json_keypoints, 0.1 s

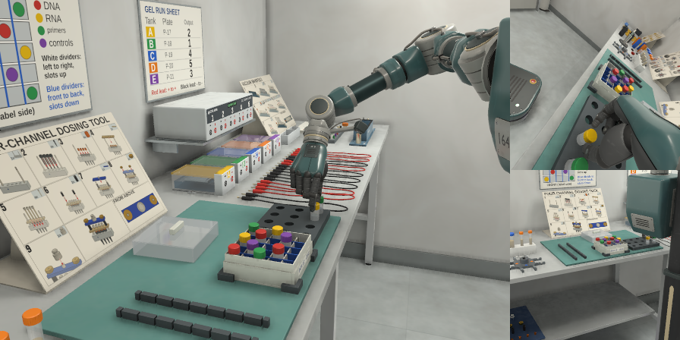R 345 -374 70, 0 0 -100, 30 96 0, 16, tips 15 25 125, 15 70 125, 6 43 74, -10 40 66, -21 39 60. Camera 420 603 439, 6 -96 -28, -100 -6 -2
{"arm": {"points": [344.5, -373.9, 190.5, 339.5, -391.3, 70.5, 350.2, -356.8, 70.5], "thumb": [15.3, 25.4, 124.5], "index": [15.3, 69.6, 125.3], "middle": [6.1, 43.4, 74.1], "ring": [-9.7, 40.2, 66.0], "little": [-21.4, 38.7, 59.7]}}

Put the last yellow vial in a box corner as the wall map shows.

{"arm": {"points": [344.8, -374.5, 188.5, 340.6, -389.2, 68.5, 349.6, -359.9, 68.5], "thumb": [15.3, 29.9, 124.5], "index": [15.3, 65.1, 125.3], "middle": [6.6, 43.2, 74.1], "ring": [-9.8, 40.2, 66.1], "little": [-21.2, 38.6, 59.7]}}
